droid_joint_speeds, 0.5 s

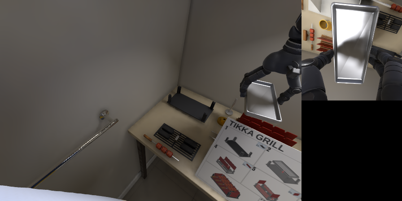R joints 133 29 -123 113 -68 31 74, 694 -138 306, -1 0 -100, -7 100 0, 101, tips 0 -62 177, 15 61 178, -15 61 178. Torso joints 701. Base. Camera 128 36 662, 63 37 -69, 50 -87 -1

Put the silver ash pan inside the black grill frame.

[-0.16, -0.27, 0.00, -0.11, 0.17, -0.08, -0.52, 0.44, 0.000, 0.000, 0.000, 0.000, 0.000, 0.000, 0.000, 0.000, 0.000, 0.000, 0.000, 0.000, 0.000]
